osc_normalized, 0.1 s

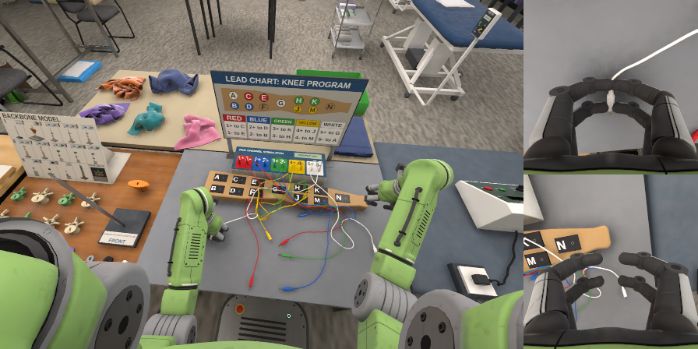R 490 -361 895, 25 -5 -97, -18 -98 0, 20, tips 19 -17 131, 18 18 131, -18 18 131, -18 -18 130. L 352 217 770, 0 -1 -100, -18 -98 1, 0, tips 18 6 130, 18 -4 129, -18 -10 129, -18 10 129. Base. Camera 104 8 1543, 57 6 -82, 11 -99 0

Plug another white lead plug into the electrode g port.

[0.000, 0.000, 0.000, 0.000, 0.000, 0.000, 0.69, 0.000, 0.000, 0.000, 0.000, 0.000, 0.000, 0.000, 0.000, 0.000, 0.000, 0.000, 0.000, -0.008, 0.065, 0.000, 0.003, 0.001, -0.018, 1.00, 0.000, 0.000, 0.000, 0.000, 0.000, 0.000, 0.000, 0.000, 0.000, 0.000, 0.000, 0.000, 0.000, 0.000, 0.000]
